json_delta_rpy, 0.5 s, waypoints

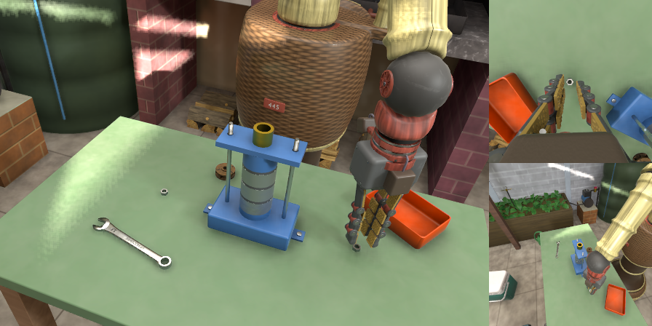R 571 318 47, -1 0 -100, 64 -77 0, 21. Camera 1091 317 547, -72 -31 -62, -44 89 6

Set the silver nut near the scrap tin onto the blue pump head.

{"arm": {"position": {"x": -1.0, "y": 1.1, "z": -24.4}, "rotation": {"roll": 0.0, "pitch": 0.1, "yaw": 0.1}}}
